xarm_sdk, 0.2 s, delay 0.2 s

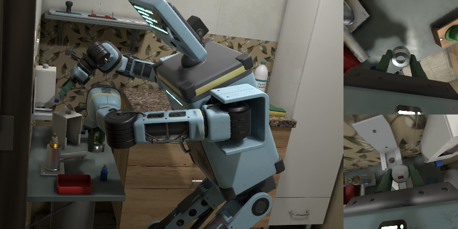R 517 -331 983, 61 -4 -79, -6 -100 0, 41. L 397 -150 826, 0 0 -100, -75 -66 0, 46. Base. Camera 672 1279 1441, -35 -89 -30, -94 32 14
right.set_servo_cartesian([517.1, -330.5, 983.5, 179.9, -37.9, -3.5])
right.set_gripper_position(316)
left.set_servo_cartesian([397.2, -150.3, 825.9, -180.0, 0.1, -48.6])
left.set_gripper_position(358)
base.move(0.0, 0.0, 0.0)

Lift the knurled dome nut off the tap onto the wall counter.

right.set_servo_cartesian([517.0, -330.4, 983.7, 180.0, -38.0, -3.5])
right.set_gripper_position(239)
left.set_servo_cartesian([382.6, -155.7, 779.3, -180.0, 0.1, -47.6])
left.set_gripper_position(287)
